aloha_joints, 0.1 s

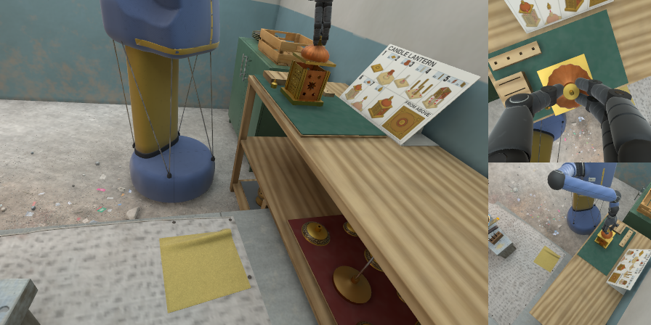R joints 131 23 -115 118 -65 16 -104, 698 -18 1059, 24 2 -97, 29 -96 5, 18, tips 0 -21 176, 15 19 178, -15 20 178. Torso joints 587. Camera 893 -1065 1191, -28 76 -59, 88 45 16
[2.293, 0.402, -2.002, 2.055, -1.141, 0.276, -1.818, 0.12, 0.000, -0.021, 0.176, 0.015, 0.019, 0.178, -0.015, 0.020, 0.178, 0.587]

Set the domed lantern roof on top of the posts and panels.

[2.284, 0.394, -1.998, 2.058, -1.139, 0.274, -1.810, 0.02, 0.000, 0.001, 0.167, 0.015, 0.003, 0.171, -0.015, 0.005, 0.172, 0.587]
